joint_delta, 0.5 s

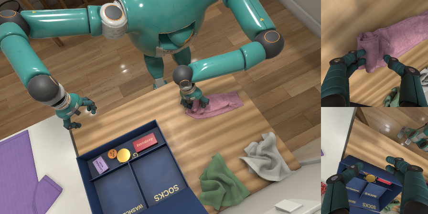R joints 101 121 -68 115 112 -91 -105, 370 -461 189, -1 1 -100, -58 82 1, 52, tips 0 -35 145, 12 34 147, -12 34 147. L joints 113 27 -82 103 -100 97 155, 425 -20 31, 17 22 -96, 55 79 28, 40, tips 0 30 146, 12 -28 147, -12 -28 147. Torso joints 384. Base. Camera 719 -216 852, -39 5 -92, 34 94 -9

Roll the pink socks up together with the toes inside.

Rt500500500i500500500m500500500 L509486484492494520507484t500491500i500508500m500508500
